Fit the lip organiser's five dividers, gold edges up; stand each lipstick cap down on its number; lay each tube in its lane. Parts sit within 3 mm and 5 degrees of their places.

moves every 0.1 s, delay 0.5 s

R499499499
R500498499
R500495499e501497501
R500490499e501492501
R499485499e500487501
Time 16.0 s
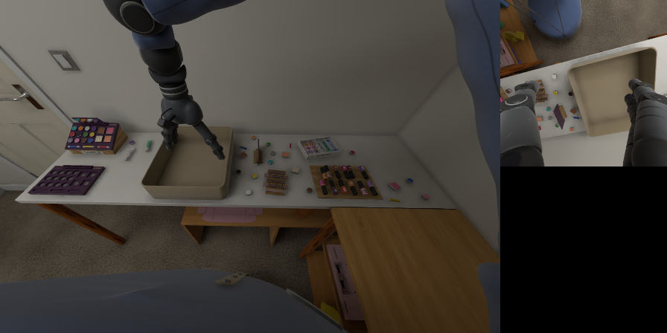C549 R456591350500600499406501533152t500408677i515590678m485590678e560475336

R499482499e500484501
R499477499e501480500
R499474499e501478499
R500473499e502478499
R500476499e501480500
R499479499e501481501
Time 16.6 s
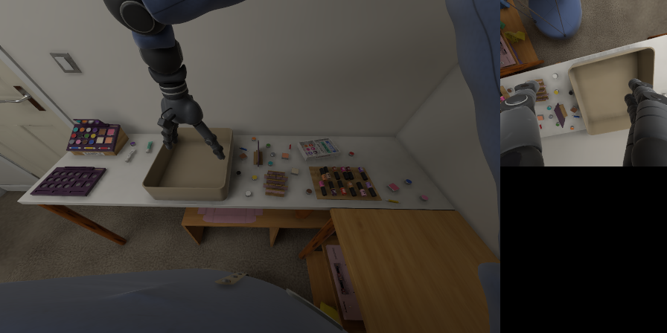C549 R456591350500600499406501533152t500408677i515590678m485590678e560475336

R499479499e500481501
R499479498e501481501
R499480498e501481501
R499479499e501480501
R500477499e501479501
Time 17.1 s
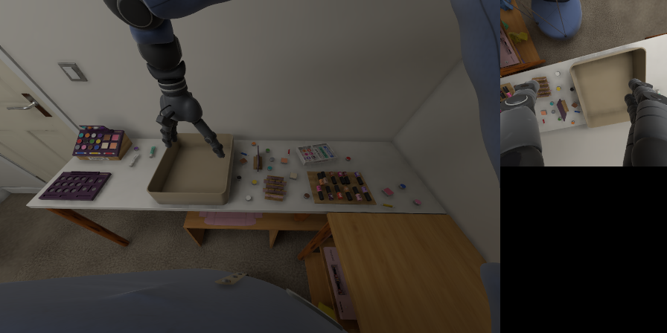C549 R457589351500600499406501533152t500408677i515590678m485590678e561474335

R500478499e501480501
R499477499e501480501
R499478499e501480501
R499476499e501479500
R500480498e501481501
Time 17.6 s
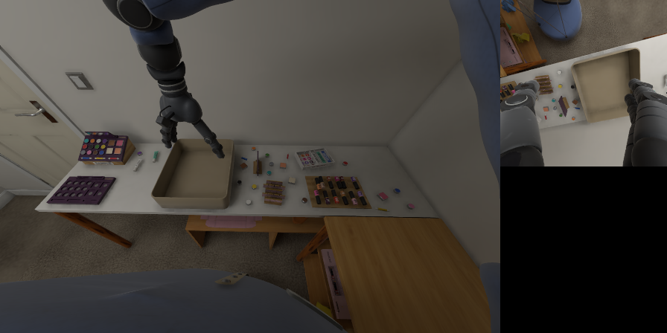C549 R456589350500600499406500533152t500408677i515590678m485590678e561475335

R500479499e501480501
R499478499e501480501
R499477499e501480501
R499478498e501480501
R499477499e501479501
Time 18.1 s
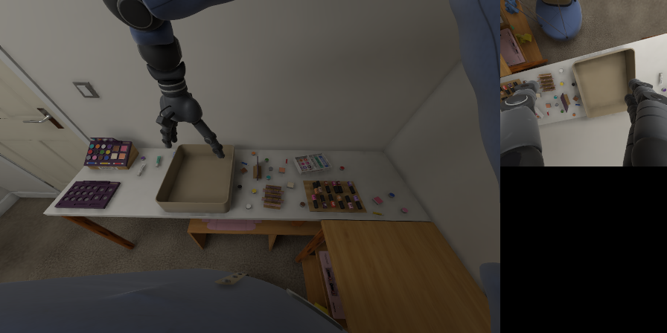C549 R456589350500600499406501533152t500408677i515590678m485590678e561474335

R499477499e501479501
R500477499e501479501
R500477498e501479501
R499476499e501478500
R499478499e501480501
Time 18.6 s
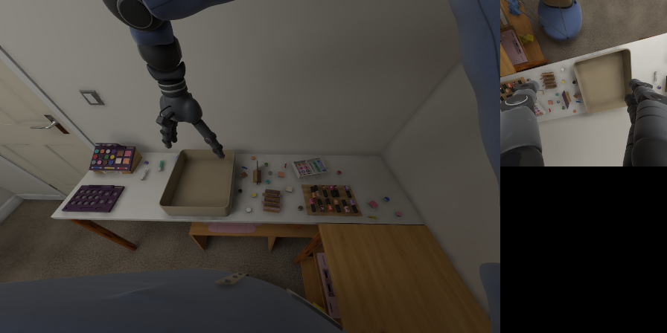C549 R456590350500600499406501533152t500408677i515590678m485590678e561475335

R499479499e501480501
R500481498e501482502
R500485499e500484503
R499490499
hold
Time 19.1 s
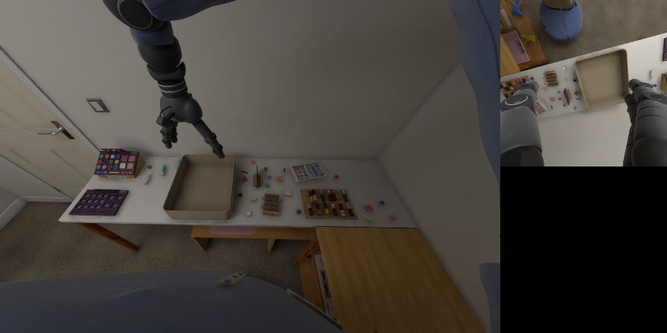C549 R456590350500600499406501533152t500408677i515590678m485590678e560475335

hold
hold
hold
hold
B501501505
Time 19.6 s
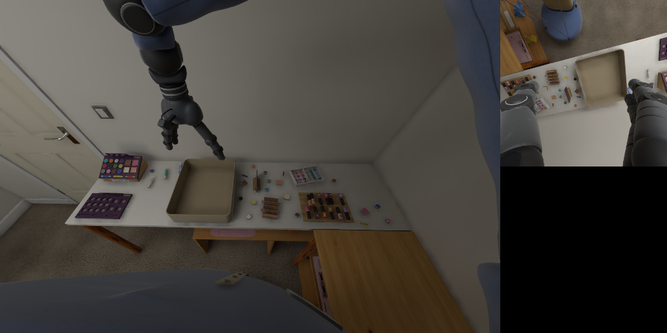C549 R456591350500600499406501533152t500408677i515590678m485590678e560476336

B505502517
B510504532
B514506546
B517507558
B519509569
B521510575
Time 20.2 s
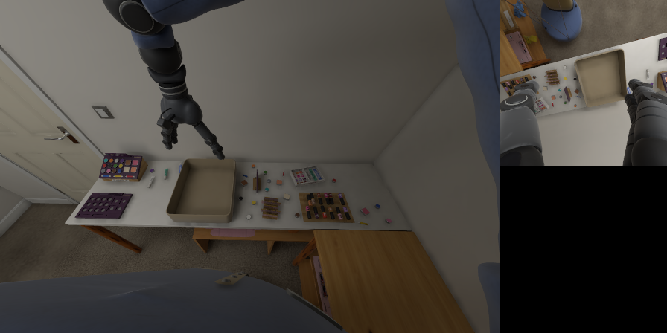C549 R456591350500600499406500533152t500408677i515590678m485590678e560475336

R498498497 B521510575
B521510573
B520509568
B518508560
B514506548
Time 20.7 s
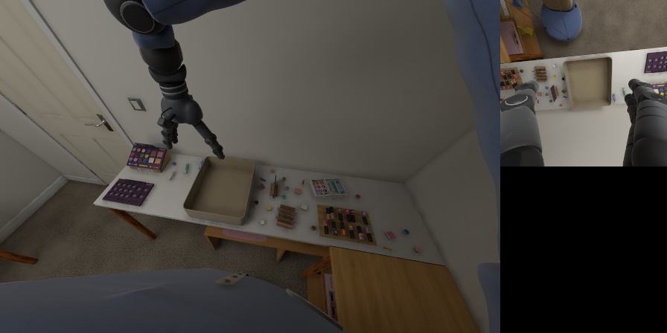C549 R456591351500600499406500533152t500408677i515590678m485590678e560476336

B510505534
B505502518
hold
hold
hold
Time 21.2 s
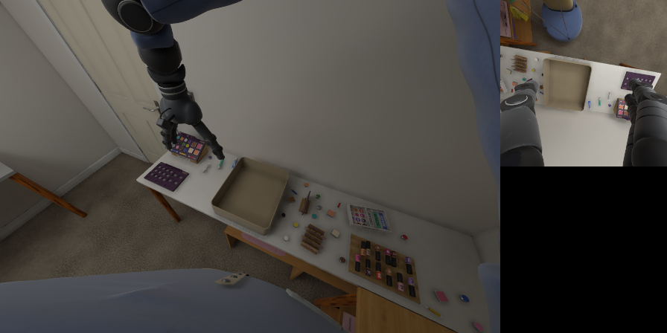C549 R456591350501600499406501533152t500408677i515590678m485590678e560475335

hold
hold
hold
hold
hold
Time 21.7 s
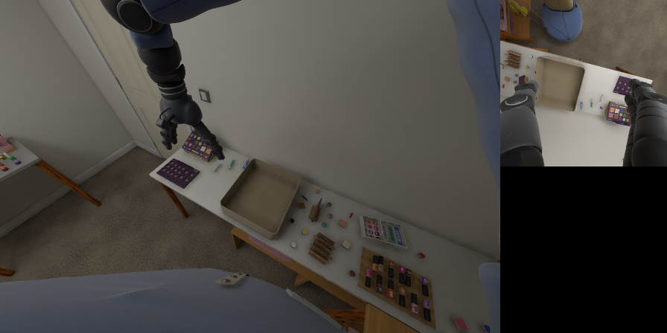C549 R456591350501600499406501533152t500408677i515590678m485590678e560475335

Rt500501500i500499500m500499500
R501499498t500509500i500491500m500491500
R504500498500499500500t500512500i500488500m500488500
R517502495500496500500t500511500i500489500m500489500
R531504492500492500500t500509499i500490499m500490499
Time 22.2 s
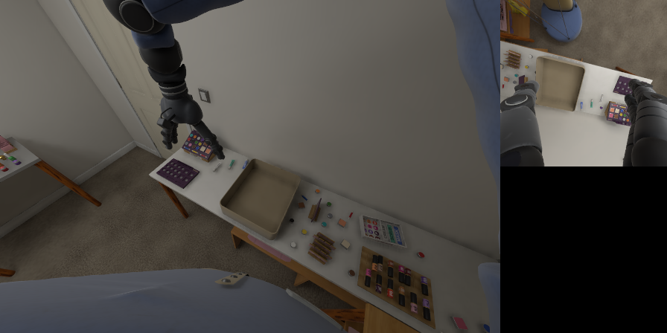C549 R456591350500600499406501533152t500408677i515590678m485590678e560475335

R545506489500489500500t500507500i500489500m500489500
R552507486500488500500t500506500i500489500m500489500e549499493
R555509485500487500500t500506500i500488500m500488500e552499490
R555511485500487500500t500507500i500489500m500489500e552502489
R553513485499487499500t500507500i500489500m500489500e551505489
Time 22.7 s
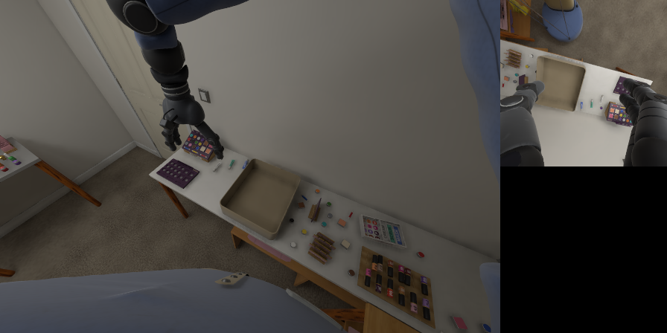C549 R459591349500600499405501531136t500420677i515579679m485579679e564475335

R553513486500487499500t500508500i500488500m500488500e550506487
R552514487500487499500t500508500i500488500m500488500e551507486
R552515487500487499500t500509500i500488500m500488500e550509485
R553516486499486499500t500509500i500488500m500488500e550510482
R553516486500487499500t500509500i500488500m500488500e550511480
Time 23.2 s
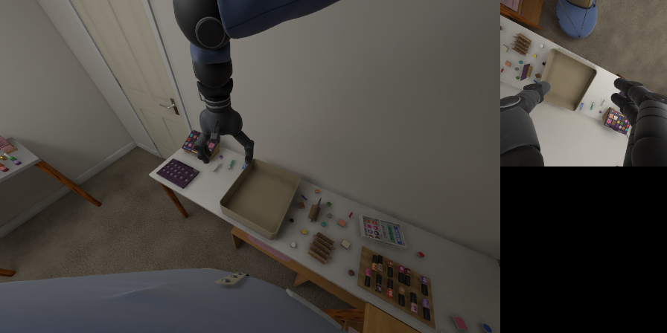C549 R485596343500600500400500510109t500430677i515562678m485562678e588475331

R553516486500487499500t500509500i500488500m500488500e551512477
R552516486500487499500t500511500i500488500m500488500e550514476
R553517486500487499500t500511500i500487500m500487500e550516473
R553517487500487499500t500512500i500487500m500487500e551517470
R553517487500487499500t500512500i500487500m500487500e550518467
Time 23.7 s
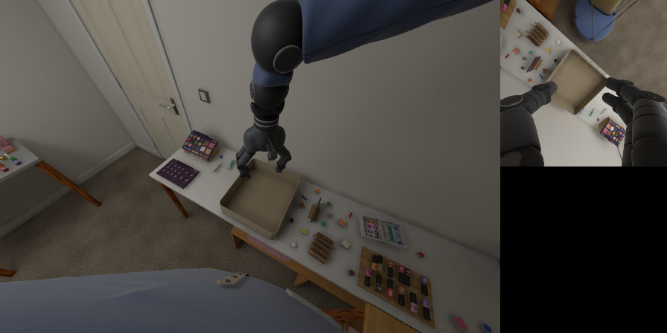C549 R513604336500600500401500485080t500442677i515545678m485545678e614479323

R553518486500487499500t500513500i500488500m500488500e549520464
R553517486500487499500t500513500i500494500m500494500e548521461
R553518486500487499500t500513499i500495499m500495499e547524458
R554518486500487499500t500513499e546524454
R553518486500487499500t500503499i500495499m500495499e544525451
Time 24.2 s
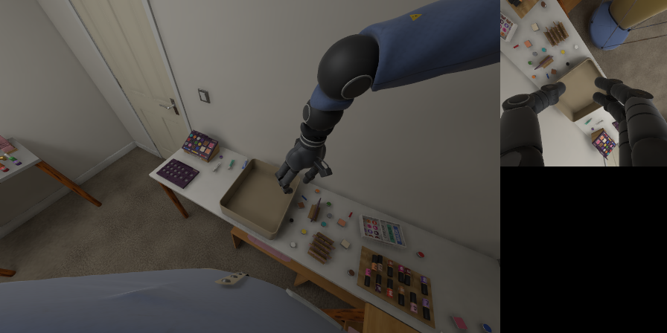C549 R541613329499600500407499462046t500458677i515526678m485527678e639486309

R553517487500487499500t500510495i500489496m500489496e542526448
R552518487501487499500t500502500i500500501m500500501e537527447
R549518488501488499500t500511497i500494498m500494498e533527448
R544518489500489499500t500497503i500506502m500506502e528526453
R532518491500492498500t500499501i500502500m500502500e520521467
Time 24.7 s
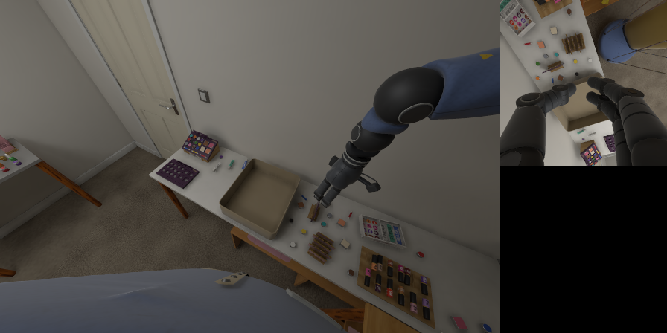C549 R569623322499600500419499441015t500477677i515515678m485515678e663497288

R520518494500494498500t500497502i500505501m500505501e512517481
R508518498i500503501m500503501e508514492
R502518500
R499517500
R498518499
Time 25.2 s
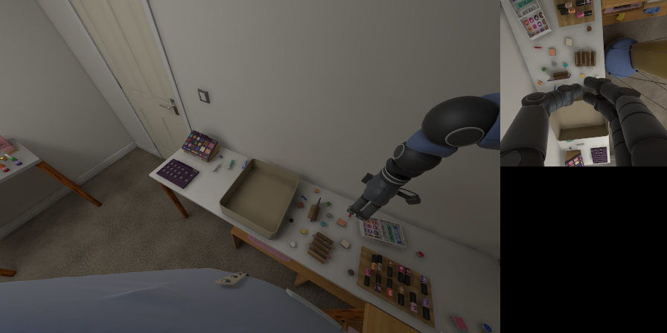C549 R596633316498600500434499425000t500487674i515509677m485509677e681510262

R498517498501500500500
R498518498
R499518499e502512501
R499518499
R498517500
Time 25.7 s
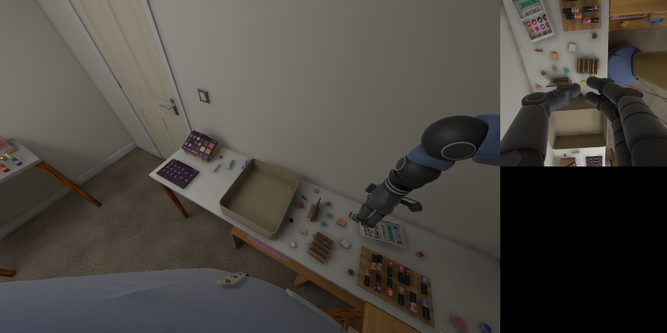C549 R602644315500600499438499421008t500483676i515514678m485514678e684517260

R498518499
R499518499
R499518499
R498518499e504520498
R498518499e505526496
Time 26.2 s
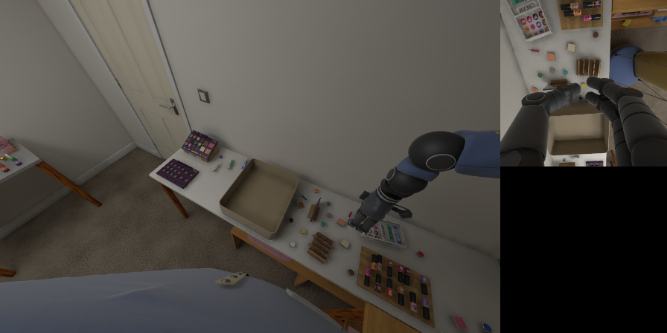C549 R602654314500600500438500421008t500484676i515514678m485514678e684523263

R499518499e504525496
R499518499
R498518499
R498518499
R498517499
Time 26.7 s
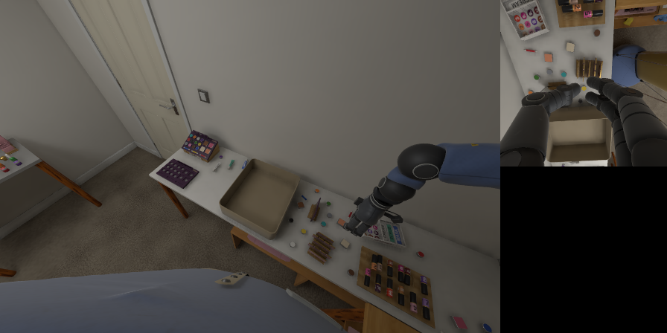C549 R602664314500600500438500421008t500484676i515514678m485514678e685531265

R499517499
R499518499
R499518500
R498517499e502518497
R498517499e503523493
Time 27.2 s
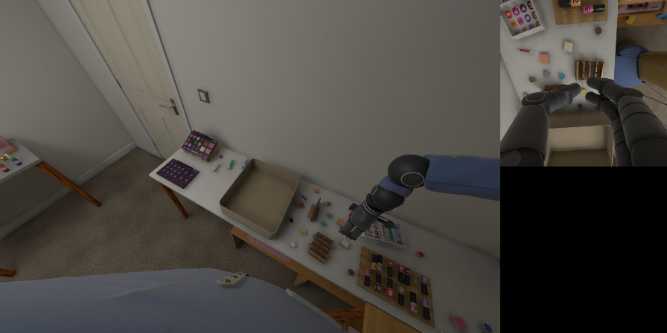C549 R601674314499600500438500421008t500484676i515514678m485514678e685540267

R499517499e502522493
R499516499e501517495
R499516499
R499516500
R498518499
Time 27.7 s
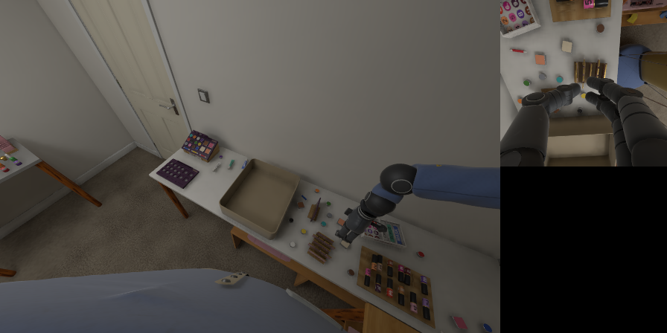C549 R601683314499600500438500421008t500484676i515514678m485514678e685547268

R498516499
R499515499
R499514499
R499514499
R499513499e498507501
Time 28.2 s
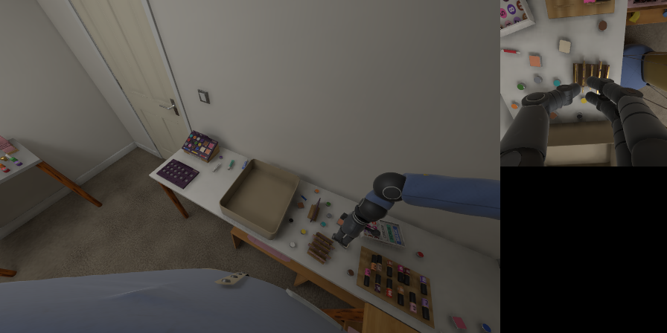C549 R602694314499600500438499421008t500484676i515514678m485514678e685557268

R499512500
R499511500
R499510499
R499509498500500499500
R498507499
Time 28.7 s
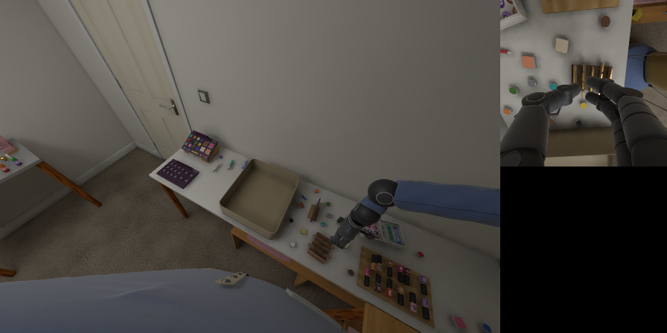C549 R601702314499600500438499421008t500484676i515514678m485514678e684562269

R498505500
hold
hold
hold
hold
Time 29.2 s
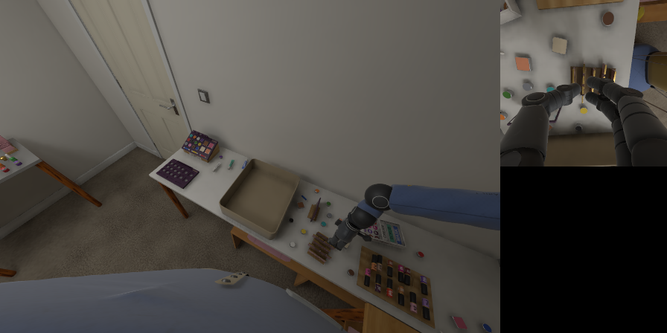C549 R602708314500600500438500421008t500484676i515514678m485514678e683565271

hold
hold
hold
R497498499
hold
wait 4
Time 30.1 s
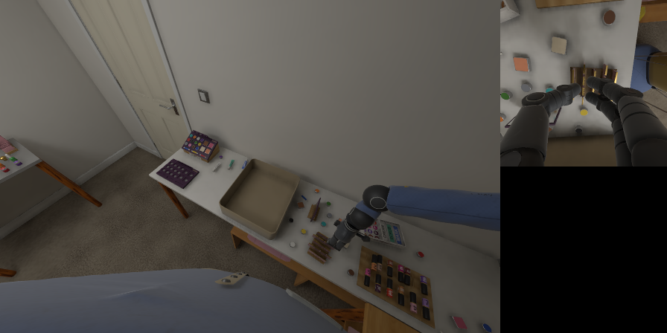C549 R602710314500600500438500421008t500484676i515514678m485514678e682566271

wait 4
R499504500
R499511500
R499519500500499500500
R500525500e497515501
R500527499e498514501
R499524499
R498519499
R499513499
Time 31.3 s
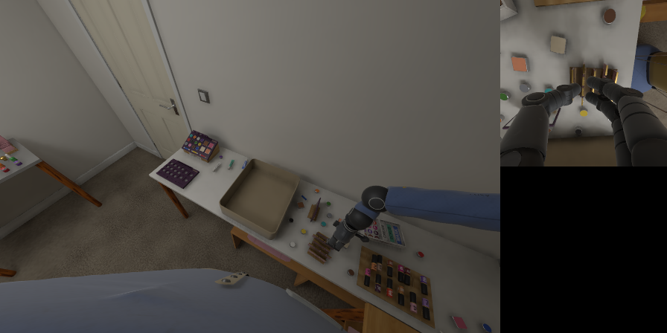C549 R601712314500600500438500421008t500484676i515514678m485514678e682568272

R499508500501499500500
R499504500
R499501499
hold
R499500499
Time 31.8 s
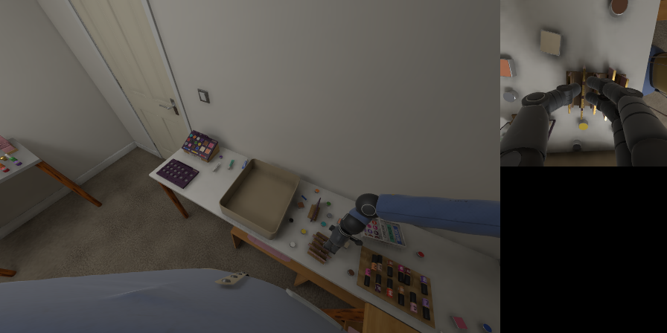C549 R601725314500600500439500421008t500484676i515514678m485514678e680575274

hold
Rt500503501i500497501m500497501
Rt500504500i500496500m500496500
Rt500504500i500495500m500495500
Ri500495500m500495500
Rt500504499i500497499m500497499
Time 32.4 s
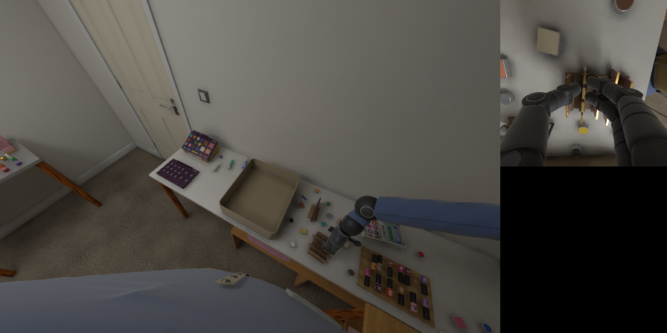C549 R601728315500600500440500420007t500484676i515513678m485513678e680577274

Rt500508496i500494497m500494497
Rt500512495i500492496m500492496
hold
Rt500512495i500492496m500492496
Rt500511495
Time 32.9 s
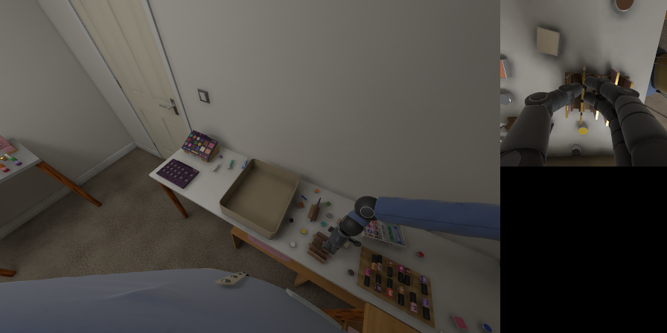C549 R601728314500600500440500420001t500486677i515510679m485510679e680577274

R499497500i500491496
R499489499
R500480500500501500500
R505474501500504500500
R513473503500509500500e510481485
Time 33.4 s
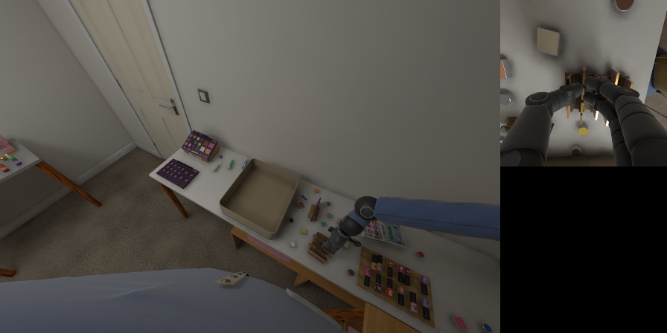C549 R601728314500600500440500420000t500488676i515510678m485509678e680577274

R529476507501517500500e514480474
R542480511502525501500e517483462
R552485513502530501500e517487457
R554489513502530501500e514489461
R554493514502530501500e511493465
